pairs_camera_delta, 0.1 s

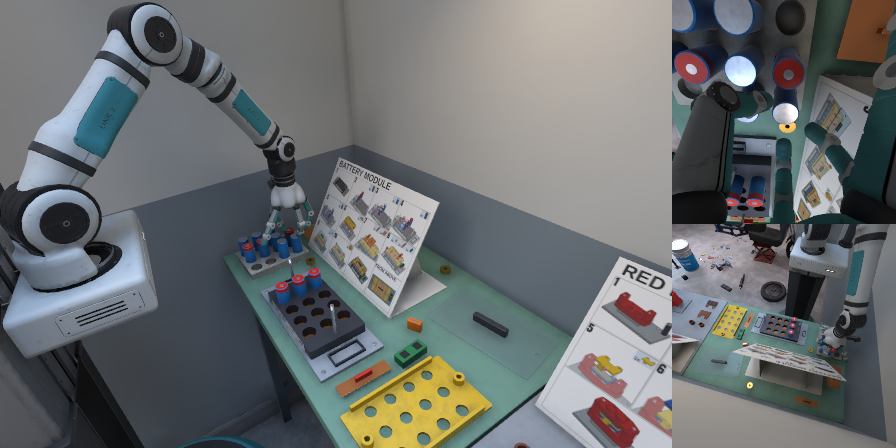R -129 14 1133, 10 87 49, 94 8 -33, 45, tips 0 -31 146, 113 -37 129, 18 25 147, -18 25 147, -113 -37 129. Base. Camera 656, -10 -87 -49

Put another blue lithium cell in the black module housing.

position x=+2 y=+7 z=+3 rotation rx=+0.1 ry=+0.1 rz=+0.1 grip=-4 thumb thumb_x=+0 thumb_y=+3 thumb_z=+0 index index_x=-1 index_y=+0 index_z=+1 middle middle_x=-2 middle_y=-3 middle_z=+0 ring ring_x=+2 ring_y=-3 ring_z=+0 little little_x=+0 little_y=+0 little_z=+0
